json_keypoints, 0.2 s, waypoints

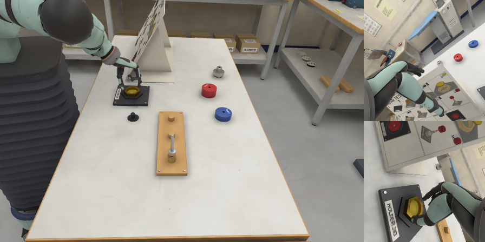R 399 -206 46, 6 -22 -97, 98 22 1, 29, tips 13 11 105, 12 68 106, 6 37 62. L 461 -82 332, 0 0 -100, -100 0 0, 81, tips 13 10 103, 18 -89 104, 3 -90 105. Base. Camera 322 -979 525, 26 72 -64, 95 -29 5
{"right": {"points": [392.5, -179.4, 162.4, 375.4, -211.5, 45.4, 422.9, -200.7, 45.7], "thumb": [12.9, 11.0, 104.7], "index": [12.4, 67.9, 105.6], "middle": [5.7, 36.7, 62.0]}, "left": {"points": [460.7, -82.6, 452.4, 410.2, -82.4, 332.5, 510.8, -82.4, 332.3], "thumb": [12.7, 10.3, 103.3], "index": [17.8, -89.0, 104.3], "middle": [3.4, -89.5, 105.3]}, "base": [0.0, 0.0, 0.000]}

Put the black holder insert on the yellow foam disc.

{"right": {"points": [392.1, -179.1, 167.9, 374.8, -211.2, 51.0, 422.6, -200.4, 51.2], "thumb": [13.0, 10.7, 104.7], "index": [12.4, 68.1, 105.6], "middle": [5.7, 36.7, 62.1]}, "left": {"points": [460.4, -82.6, 452.5, 410.0, -82.5, 332.5, 510.6, -82.4, 332.5]}}
